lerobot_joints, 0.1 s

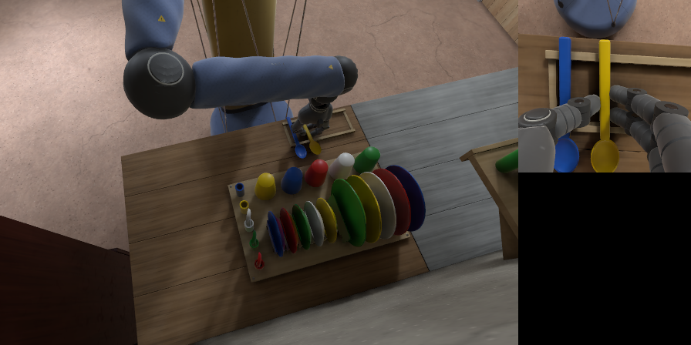R joints 78 16 -112 109 -69 -13 96, 521 42 24, -11 2 -99, 7 100 1, 8, tips 0 -16 176, 15 14 179, -15 16 178. Torso joints 854. Base. Camera 983 -315 927, -37 14 -92, 33 94 1
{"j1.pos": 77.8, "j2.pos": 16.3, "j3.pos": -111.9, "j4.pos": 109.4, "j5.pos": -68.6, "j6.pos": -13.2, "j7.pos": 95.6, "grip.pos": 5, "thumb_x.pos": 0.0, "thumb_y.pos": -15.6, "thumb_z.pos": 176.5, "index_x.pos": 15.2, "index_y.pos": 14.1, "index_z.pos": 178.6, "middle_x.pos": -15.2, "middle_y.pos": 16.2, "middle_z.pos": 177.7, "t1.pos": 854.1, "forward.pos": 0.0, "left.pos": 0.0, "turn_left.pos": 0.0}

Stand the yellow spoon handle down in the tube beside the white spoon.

{"j1.pos": 78.1, "j2.pos": 16.3, "j3.pos": -111.6, "j4.pos": 109.8, "j5.pos": -69.0, "j6.pos": -12.8, "j7.pos": 96.0, "grip.pos": 0, "thumb_x.pos": 0.0, "thumb_y.pos": -6.6, "thumb_z.pos": 172.5, "index_x.pos": 15.2, "index_y.pos": 5.3, "index_z.pos": 175.5, "middle_x.pos": -15.2, "middle_y.pos": 9.2, "middle_z.pos": 174.9, "t1.pos": 854.3, "forward.pos": 0.0, "left.pos": 0.0, "turn_left.pos": 0.0}
